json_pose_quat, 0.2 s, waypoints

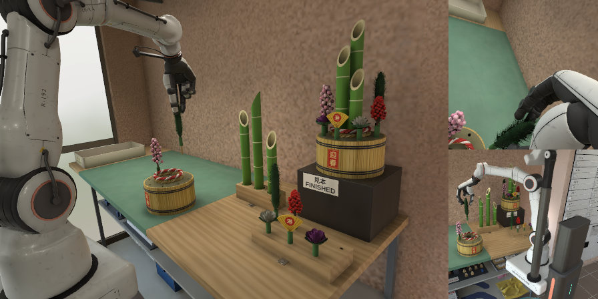R 641 218 382, -2 -1 -100, 82 57 -2, 42, tips 21 34 176, 34 98 178, 9 97 177, -15 60 82, -31 58 74. Base. Camera -79 -586 461, 76 61 -23, 61 -79 -7
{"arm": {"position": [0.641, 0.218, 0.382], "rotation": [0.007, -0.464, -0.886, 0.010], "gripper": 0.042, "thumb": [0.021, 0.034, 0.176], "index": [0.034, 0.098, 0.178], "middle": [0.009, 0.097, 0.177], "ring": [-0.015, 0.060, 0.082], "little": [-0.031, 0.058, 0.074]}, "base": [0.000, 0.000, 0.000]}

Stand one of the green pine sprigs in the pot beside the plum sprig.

{"arm": {"position": [0.638, 0.280, 0.319], "rotation": [0.006, -0.423, -0.906, 0.002], "gripper": 0.027, "thumb": [0.022, 0.041, 0.175], "index": [0.034, 0.094, 0.178], "middle": [0.009, 0.096, 0.177], "ring": [-0.015, 0.061, 0.081], "little": [-0.030, 0.058, 0.074]}}
